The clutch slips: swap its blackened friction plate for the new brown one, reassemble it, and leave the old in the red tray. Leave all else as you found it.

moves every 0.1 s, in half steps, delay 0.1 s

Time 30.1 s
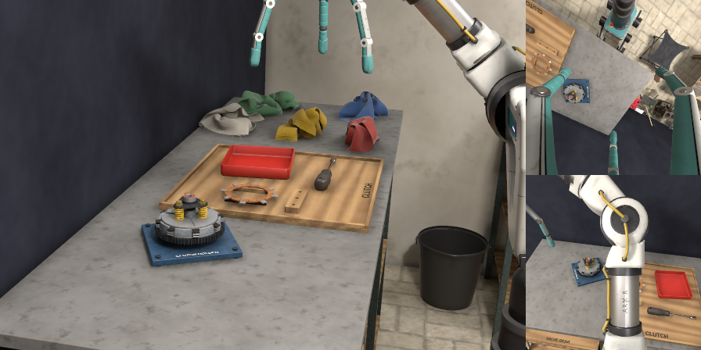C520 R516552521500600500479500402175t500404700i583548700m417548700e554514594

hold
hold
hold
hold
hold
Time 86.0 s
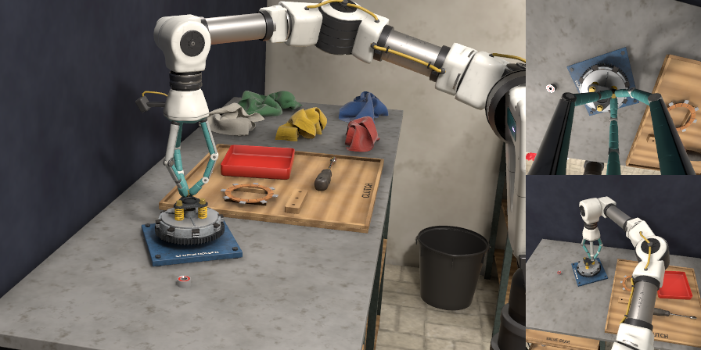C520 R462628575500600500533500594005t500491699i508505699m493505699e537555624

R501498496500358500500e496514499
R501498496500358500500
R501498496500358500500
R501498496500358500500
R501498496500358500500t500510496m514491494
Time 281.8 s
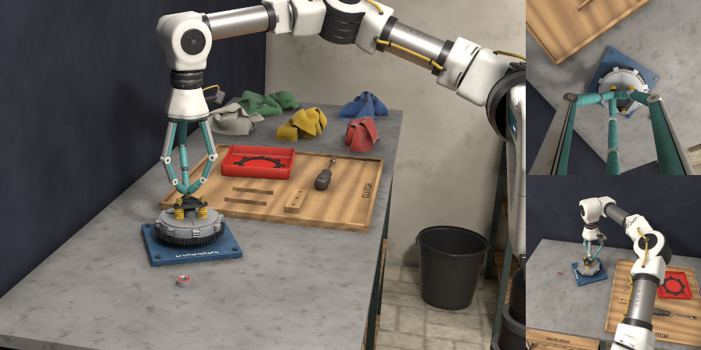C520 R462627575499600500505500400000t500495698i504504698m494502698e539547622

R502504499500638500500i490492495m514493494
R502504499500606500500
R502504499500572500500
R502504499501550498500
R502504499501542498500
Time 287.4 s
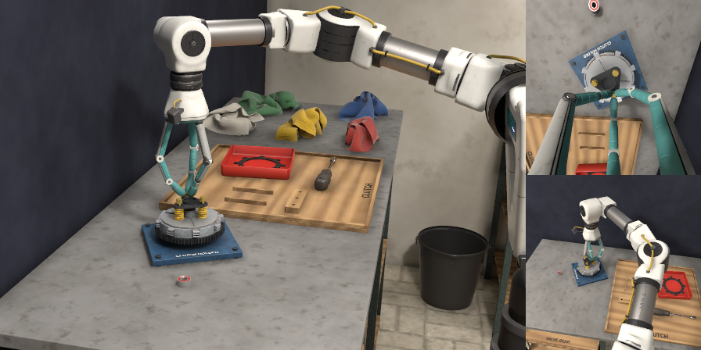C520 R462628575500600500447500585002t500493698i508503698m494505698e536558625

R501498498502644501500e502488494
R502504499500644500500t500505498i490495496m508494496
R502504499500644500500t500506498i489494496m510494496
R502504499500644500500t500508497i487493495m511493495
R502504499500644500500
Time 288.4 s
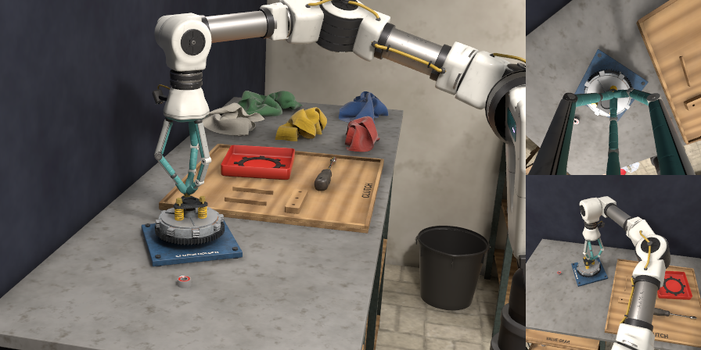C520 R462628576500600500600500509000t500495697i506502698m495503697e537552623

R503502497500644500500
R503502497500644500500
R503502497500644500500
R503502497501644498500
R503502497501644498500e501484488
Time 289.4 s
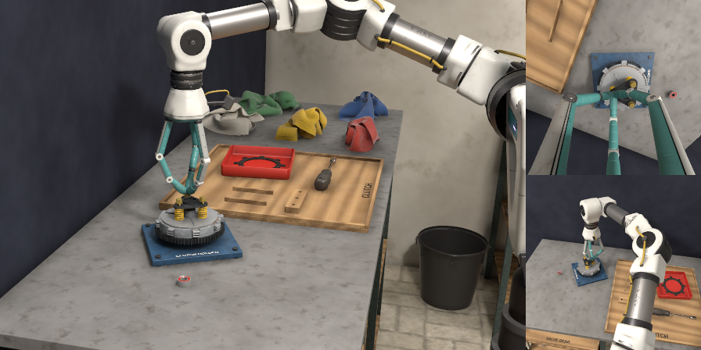C520 R462628576500600500455500411000t500495697i505502698m495504697e539545621

R503502497500576500500t500508497i487493494m512493495
R502504499500552500500
R502504499501544498500i487493495
R502504499501542498500
R503504497501540498500e501484482
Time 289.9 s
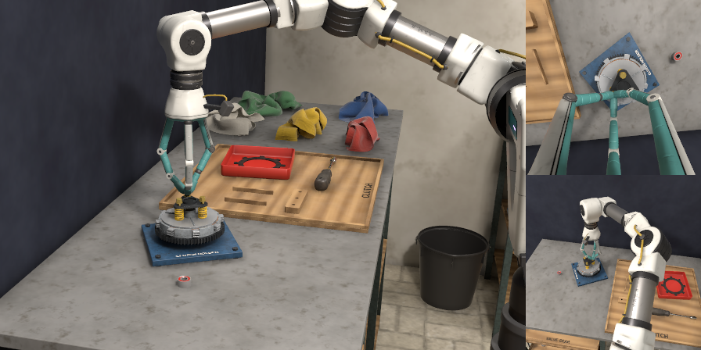C520 R462628576500600500420500441000t500495697i505503698m495504698e539543620

R503504497500536500500e511454463
R503504497502526501500e512452460
hold
R502504499
hold
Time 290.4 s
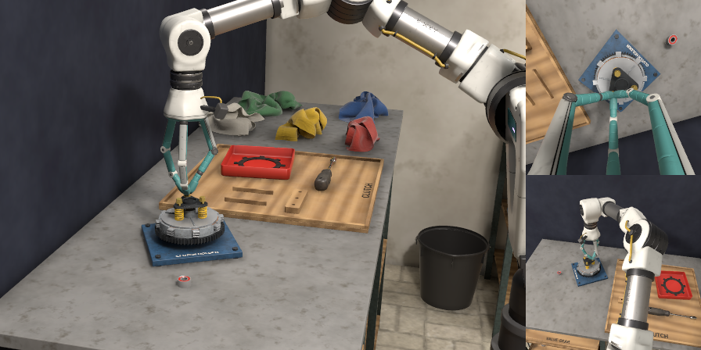C520 R462628575500600500410500456000t500495697i505503698m494504698e541536614

hold
R502500499t500506498i489494496m510494496
R502496499500492500500t500500499i496498498m504498498
R503494497500452500500t500493502i504503501m496502501e489534524
R504490499500406500500t500491502i507505501m493504502
R502492499500372500500e487554538
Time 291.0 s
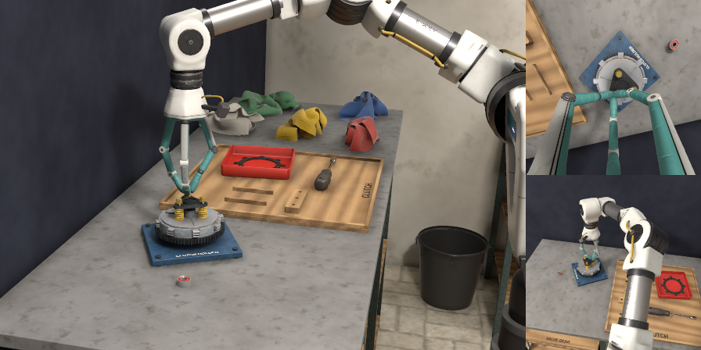C520 R462627575500600500423500437008t500488699i508505699m491505699e541539617

R502494501500360500500i504502501e487550530
R501496496500356500500
R501498498500356500500
R502498499500356500500
R503498497502356501500
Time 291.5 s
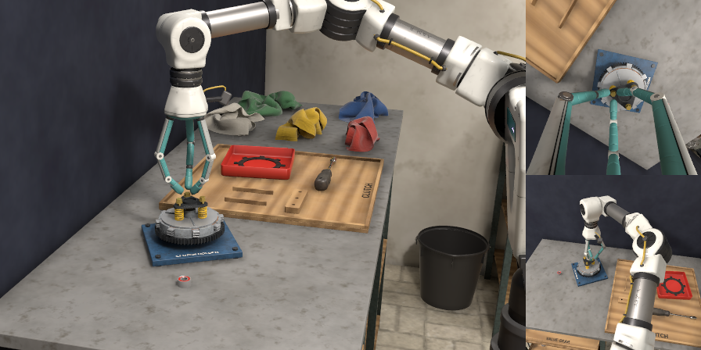C520 R462627576500600499517499401016t500486699i512507700m488507700e539547622

R502498499502356501500
R501498498502356501500
R501498498500358500500
R503498497500358500500
R503498497500356500500e495516503
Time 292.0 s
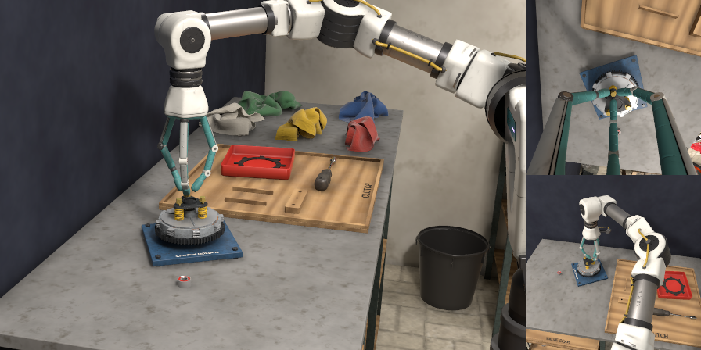C520 R462627576500600500594500467016t500486699i512507700m488507700e538551623

R503498497500356500500
R503498497500356500500
R501498496500356500500
R501498498500356500500
R502498499500356500500
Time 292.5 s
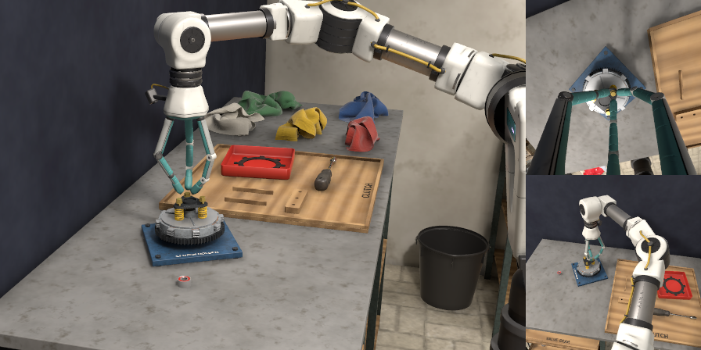C520 R462627576500600500574500567016t500486699i512507700m488507700e537554624

R502498499500356500500e496514501
R502498499499356502500
R503496497499356502500
R503498497500356500500
R501498498500356500500
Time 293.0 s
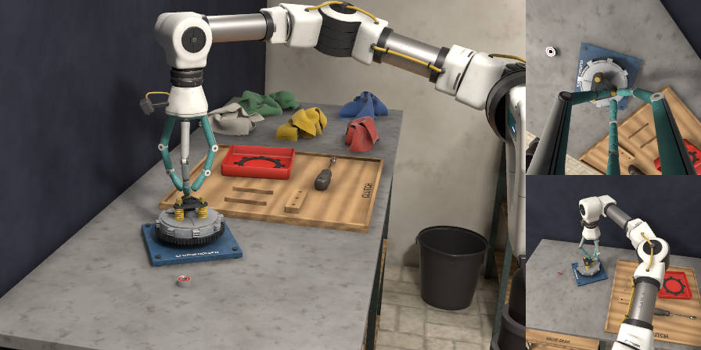C520 R462627576500600500477500597016t500486699i512507700m488507700e537556625

R501500498500356500500
R501502498500356500500e496512499
R503506497500364500500
R503506497500404500500
R503502497500450500500
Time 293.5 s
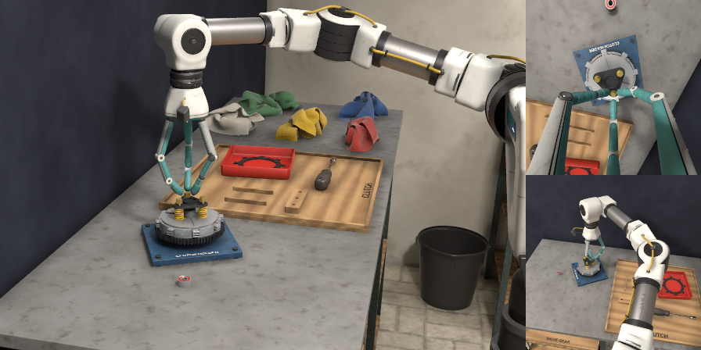C520 R462628575500600500406500534016t500486699i512507700m488507700e536559625

hold
hold
hold
R501500496t500502500i497498500m503498500
R501502498t500505500i495497500m504497500
Rm505497500
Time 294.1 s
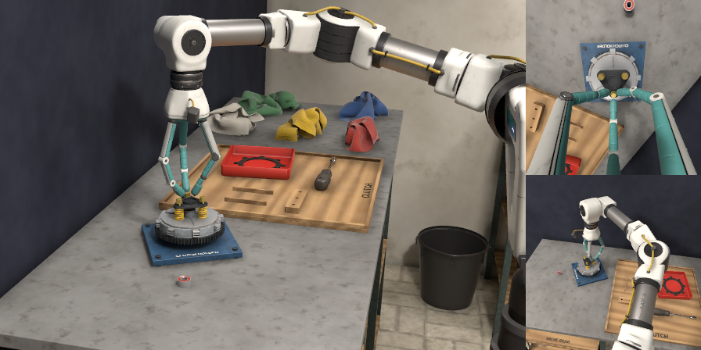C520 R462628576500600500404500527010t500488699i510506700m490506700e536559625

R502500499500508500500t500505500i495497500m505497500
R503498497500546500500t500501500i499499500m501499500
R503498497502592501500t500506498i491495496m509495496
R503500497502628501500t500512495i483491492m516490492
R503500497500640500500t500513494i480491491m518489491
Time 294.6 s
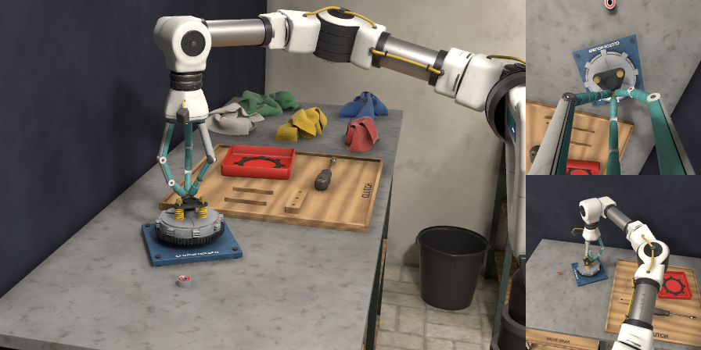C520 R462628576500600500431500572000t500495698i506502698m495504698e536558625

R502500499500644500500t500507497i487495495m510492495e501490496
R502504499500644500500t500503499i491496497m508495497
R503504497500644500500t500504499i490495496m509494496
R503504497500644500500t500506498i488494495m510493495
R503504497500644500500t500507498i487494495m512493495
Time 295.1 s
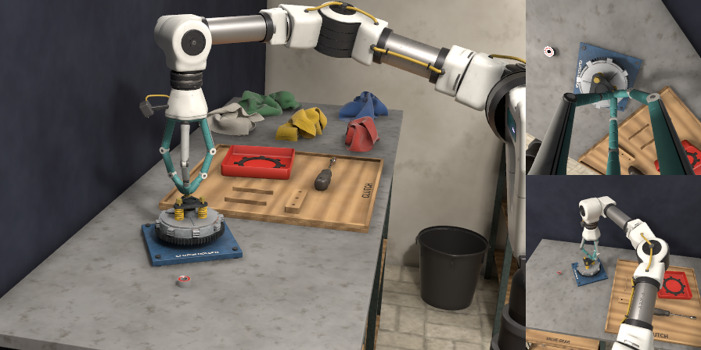C520 R462628576500600500520500598000t500495697i506502698m495503698e537556625

R503504497500646500500t500508497i485493494m513492494
R503504497500646500500i484492493m514491493e498490493
R502504499500644500500t500510496i483491492m516490492
R502504499501644498500t500511496i482491492m517490492
R501502496500644500500
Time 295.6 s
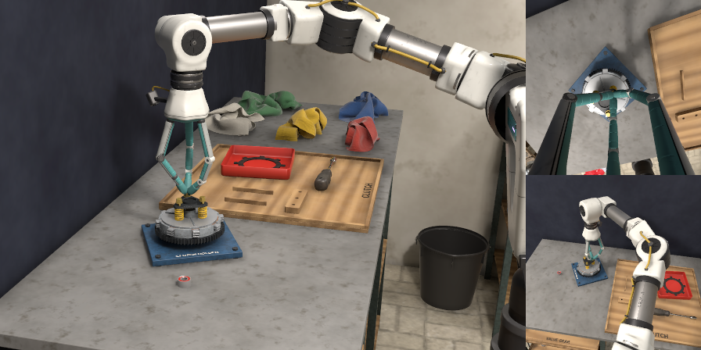C520 R462628576500600500596500529000t500495697i506502698m495503698e537553624

R501502496500644500500
R503502497500644500500
R503502497500644500500
R502502499500646500500i482490492m518490492
R502502499500644500500
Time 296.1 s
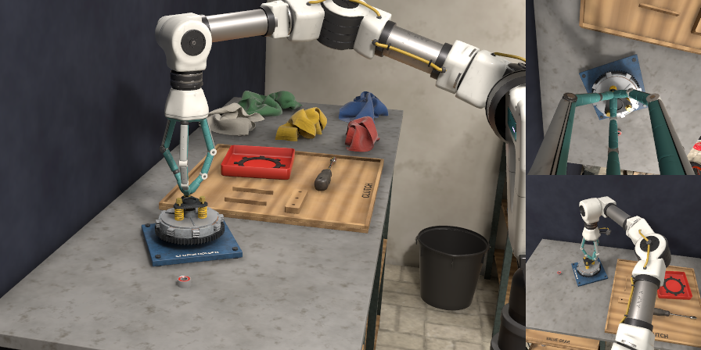C520 R462628576500600500572500430000t500495697i505502698m495503698e538550623

R502502499500644500500e503482488
R502502499501644498500t500497502i500501501m500500501
R502502499501638498500t500503499i492496497m507496497
R502504499500598500500t500509496i484492493m515491493
R502504499500552500500t500512495i481490491m518488491
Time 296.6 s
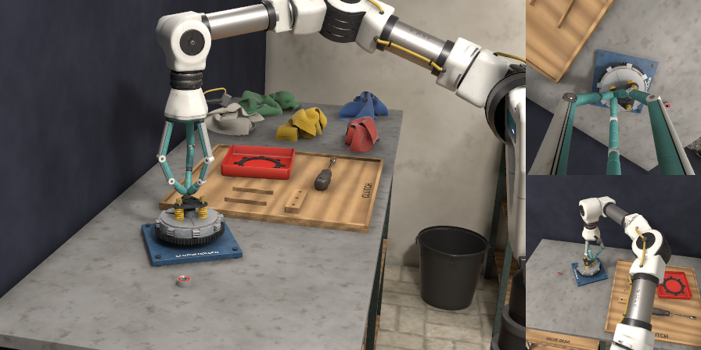C520 R462628575500600500480500402000t500494698i506502698m495505699e539546621

Rm518488491
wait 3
Rt500507497i487495494m512491494
Rt500498500i498501498m501497498
Rt500492502i506505501m493502501
Rt500492502i507506502m491503501
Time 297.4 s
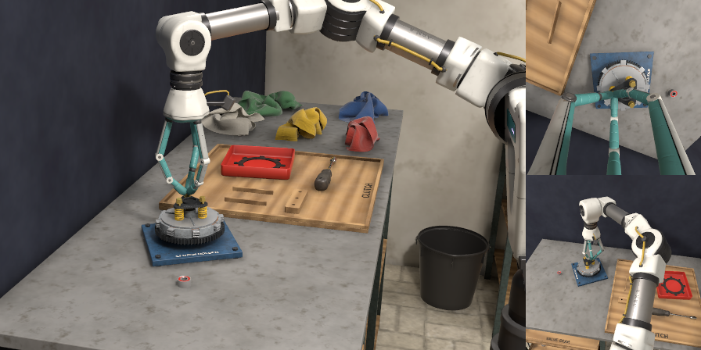C520 R462628575500600500472500404002t500493697i507503698m495505698e539546621

Rt500492503m491503502
Rt500497501m494502502
R501496496t500499500m499500501
R501494496500492500500m501500500
R501488496500450500500i503502501m502499499
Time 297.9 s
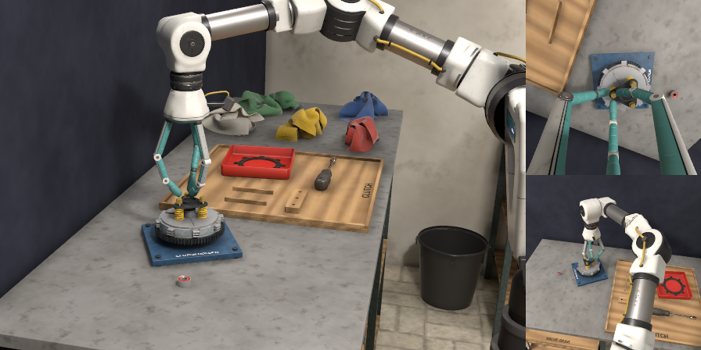C520 R462628576500600500473500404016t500485700i511506699m486508700e539546621

R503484497500402500500i503502501
R502480499500368500500i501501500
R502482499500354500500i499500500e496514505
R501484498500352500500e496512505
R501486496500350500500e496510501
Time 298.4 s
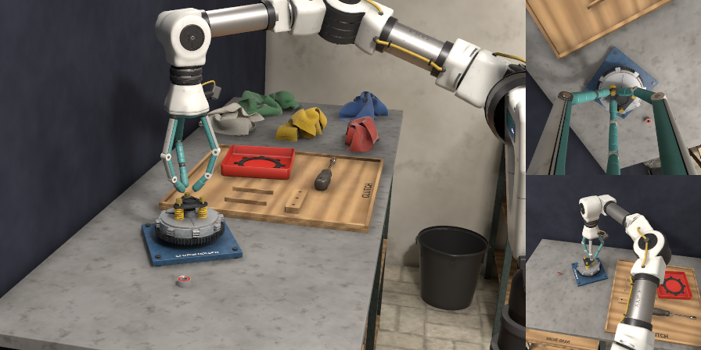C520 R462625575500600500558500418017t500485700i513508700m487507699e538548622

R501490496500350500500
R500496492500350500500
R498498485500350500500
R496498478499350502500
R496496472499350502500
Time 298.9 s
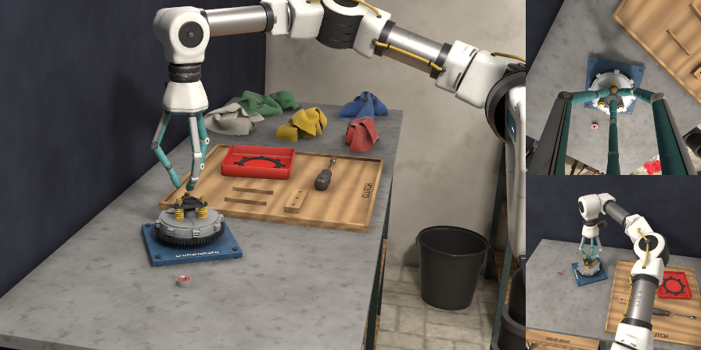C520 R461624574500600500599500515016t500485700i512508700m487507699e537551622

R496498470500350500500
R495498467502350501500
R493498467500350500500
R494498469500350500500e487512473
R495498474500350500500
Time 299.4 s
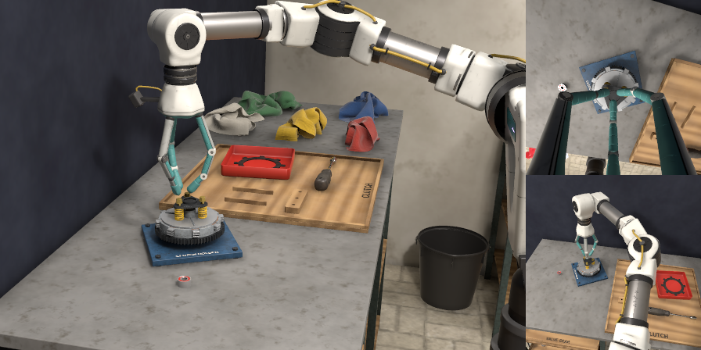C520 R460624568501600500530500595016t500485700i512508700m487507699e534555617

R498498479499350502500
R499498483499350502500
R500498492500350500500
R502500494500350500500
R503504497500350500500
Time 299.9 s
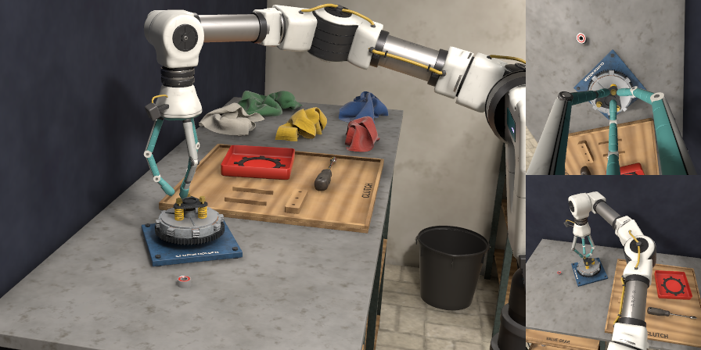C520 R459624565500600500428500569016t500485700i512508700m487507699e533557615

R503510497500350500500
R502516499500350500500
R501520498500358500500e496514499
R501514498500400500500e497508497
R502506499500448500500e497506497
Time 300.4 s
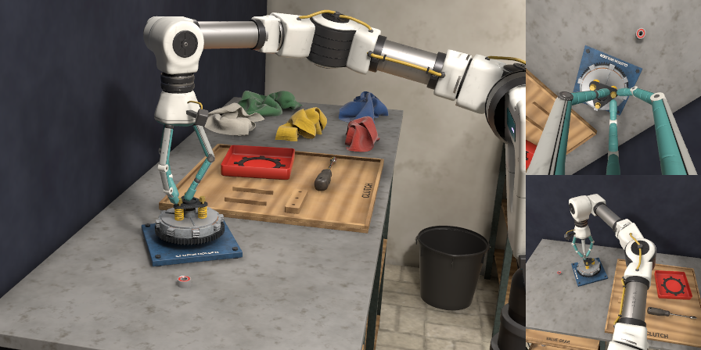C520 R459628565500600500404500473016t500485700i512508700m487507699e533560616

hold
hold
hold
R501500498t500503500i497498500m502499500
Rt500505500i495497500m504498500
Rt500505500m504498500
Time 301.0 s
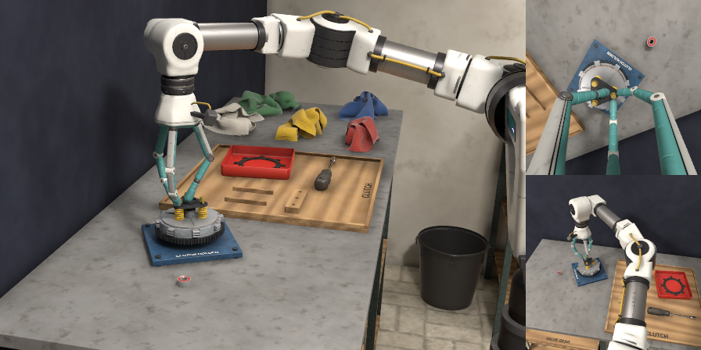C520 R459628565500600500406500466013t500487700i511507700m488507699e532560616

R503500497502508501500t500505500i495497500m504498500
R503500497502548501500t500501500i500499500m504498500
R503500497500594500500t500503499i495497498m504498499
R503500497500630500500t500507497i489493495m509494496
R503500497500644500500t500512495i482491492m514490493
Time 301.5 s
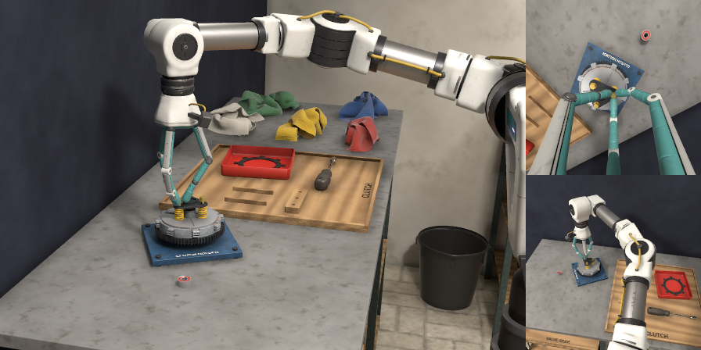C520 R459628565500600500400500498007t500491700i509505700m492506700e532560616

R503498497500648500500
R502498499500648500500m514490493
R502498499500648500500i483492493e501490496
R502498499500648500500m514489493
R503498497502648501500i482493493m513490494
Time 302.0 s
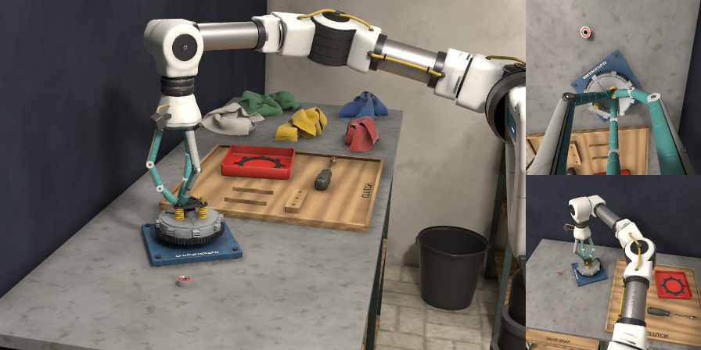C520 R459628565500600500452500588005t500492699i508504699m493505699e533558616

R503498497500648500500
R502498499500648500500
R502498499500648500500
R502498499500648500500
R503498497500648500500
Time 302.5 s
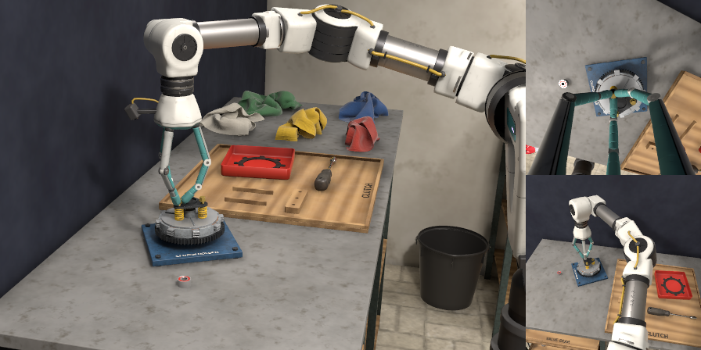C520 R459628565500600500556500583005t500491699i508504699m493505699e533556615

R503498497500648500500e498490491
R503498497500648500500
R503498497502648501500
R503498497500648500500
R503498497500648500500
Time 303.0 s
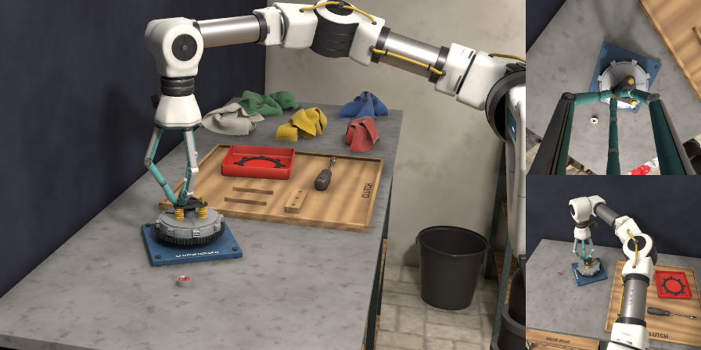C520 R459628565500600500599500488005t500491699i508504699m492504699e534553614

R502498499500648500500
R503498497500648500500i482495493m513490493e499486489
R503498497500648500500
R503498497500648500500
R501498496500648500500i485493493m515491493
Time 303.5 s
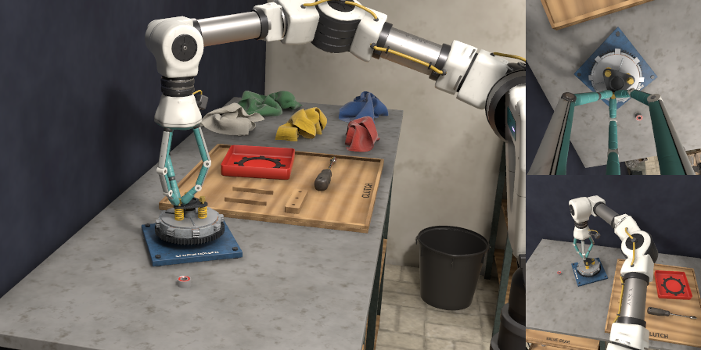C520 R459628565500600500534500406005t500491699i506505699m491503699e535550613

R501498498500648500500
R501498498500642500500i487491494m517493493
R503498497500612500500t500507498i490494496m511495496
R503498497500578500500i489494496
R503498497500550500500
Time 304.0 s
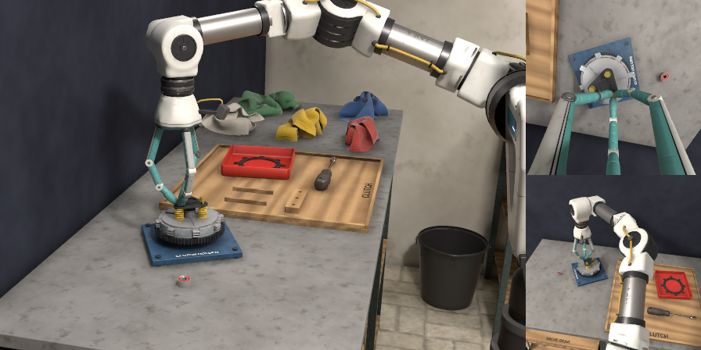C520 R459628565500600500437500423005t500491699i507505699m491504699e535547612

R502498499500540500500
R502498499500536500500
R503498497500538500500e500494492
R504498495500536500500e505472476
R504498495500534500500e512450460
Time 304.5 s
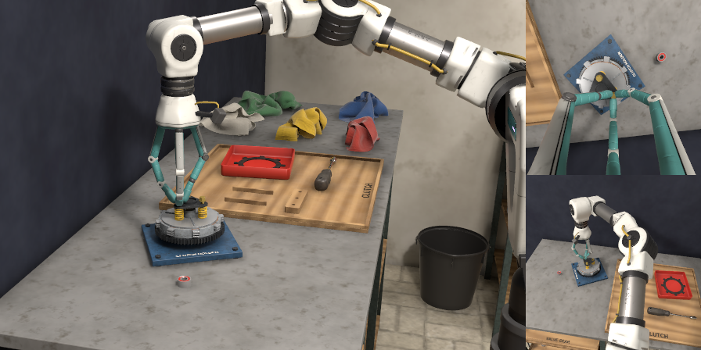C520 R459628565500600500417500444005t500492699i507505699m491505699e536545611

R503498497500524500500i488493495m512493495e510454459
R501498498t500506498i490493496
Rt500507498i488492495m515493494
Rt500509497i487492494m516492493
R502498499t500507498i489494496m513494495
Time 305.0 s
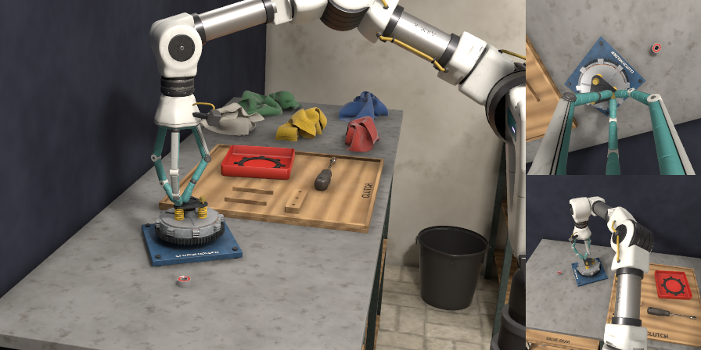C520 R459628565500600500412500453005t500491699i507505699m491504699e538538605

Rt500505498i492496497m509496496
R502494499t500501499i498499499m503499499
R502490499500490500500t500499500i501500500m499500500
R502484499500448500500t500498500i501500500m499500500e494526521
R502480499500406500500t500498500i501500500m499501500e488540528
R501486498500374500500t500497500i502501500m498501500e486546527
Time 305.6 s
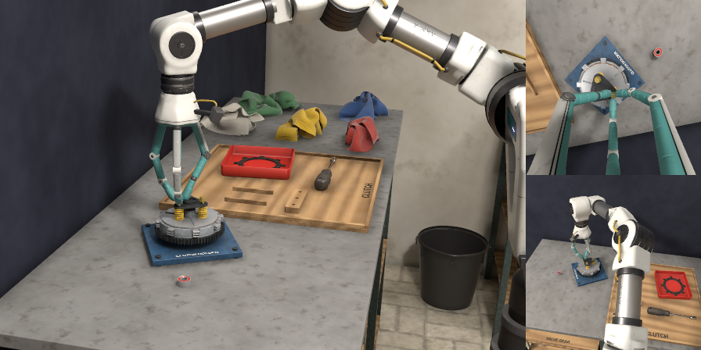C520 R459626564500600500426500433009t500489699i508506700m490505699e537540608

R500492500502364501500i504502500
R501496496502360501500t500498501m499501500
R503498497500360500500
R503498497500360500500i501500500
R502498499500360500500
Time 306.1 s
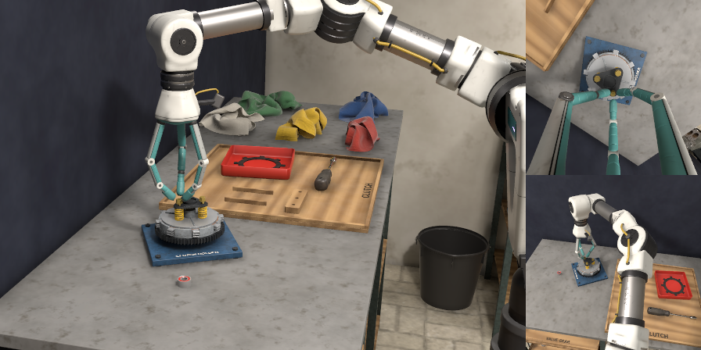C520 R459626565500600500529500404015t500486700i512507700m488507699e536546611

R502498499500360500500
R501498496500360500500
R501498498500360500500t500499500
R503498497500360500500
R502498499499360502500e496512505
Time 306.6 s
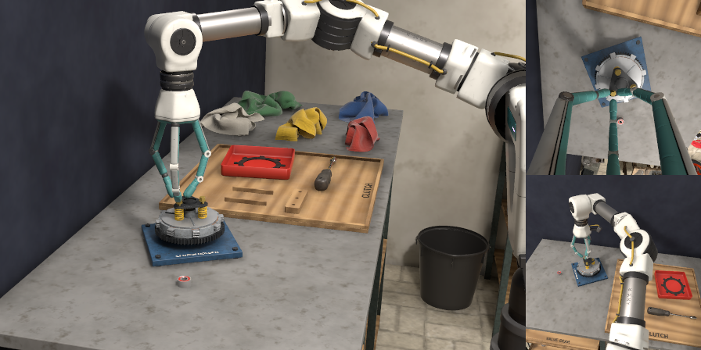C520 R459626565500600500594499466016t500485700i512507700m488507699e535550613

R503498497500360500500
R503498497500360500500
R501498496500360500500
R502498499499360502500
R502498499499360502500
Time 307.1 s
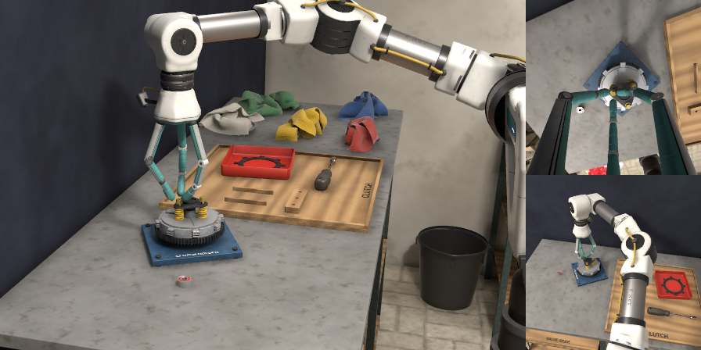C520 R459626565500600500577500564016t500485700i512507700m488507699e534552614

R502498499500360500500
R503498497500360500500
R501498496500360500500e495512496
R501498498500360500500
R502496499500360500500
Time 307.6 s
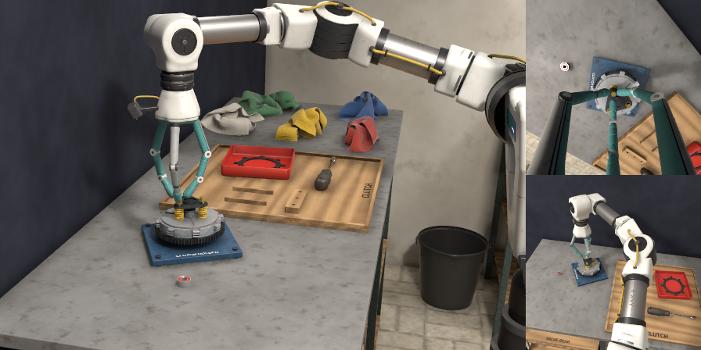C520 R459626565500600500484500599016t500485700i512507700m488507699e534555615

R503500497500360500500
R502508499500360500500
R501514498499370502500
R501510496500410500500
R501506496500454500500
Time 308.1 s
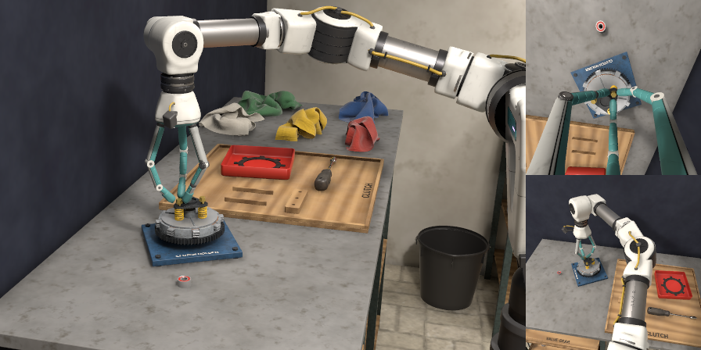C520 R459628565500600500410500543016t500485700i512507700m488507699e533558616

hold
R502498499
hold
Rt500504500i497498500m503499500
R503500497t500505500i495497500m504498500
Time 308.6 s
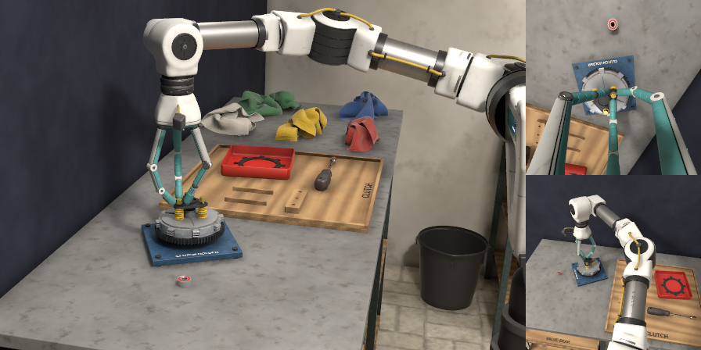C520 R459628565500600500407500537014t500486700i512507700m488507699e533558615

Rt500505500m504498500
Rt500505500i495497500m504498500
R502500499500510500500t500502500i500500499m500500499
R502500499502550501500t500505498i493496497m506496497
R501500498502594501500t500509496i487492494m513493495e503494497
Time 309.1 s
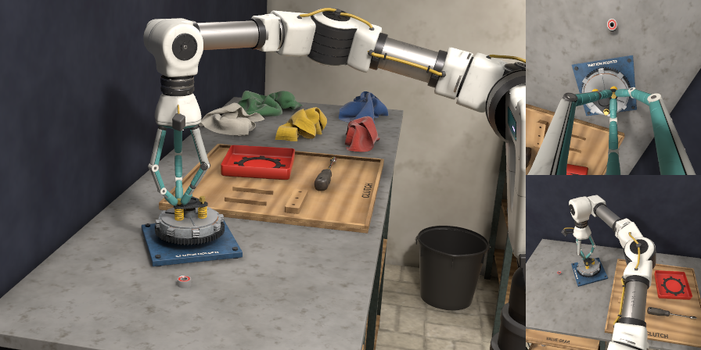C520 R459628565500600500414500551006t500491700i509505700m492505699e533558616

R501498498502626501500t500512495i482490493m516490494
R501498498500636500500t500510496i485493494m512492495
R502498499500640500500i485494494
R502498499499640502500t500511495i483493493m513491494
R502498499500640500500t500512496e501492496
